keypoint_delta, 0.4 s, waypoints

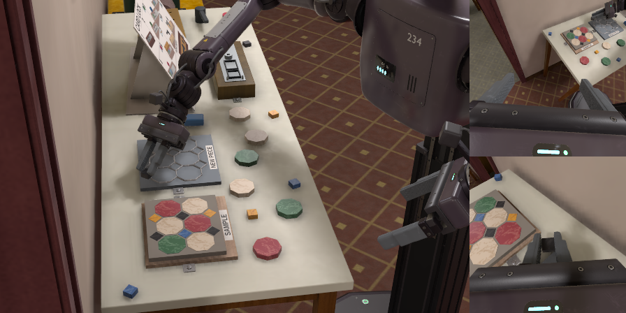R -205 998 1388, -40 60 -69, -86 1 51, 21. L 242 671 817, -66 68 33, 43 -1 90, 110. Base. Camera 1920, 0 57 82, 100 0 0

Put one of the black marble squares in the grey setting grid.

R506514570464499519501499501 L500500500500501499500500499 B500500500
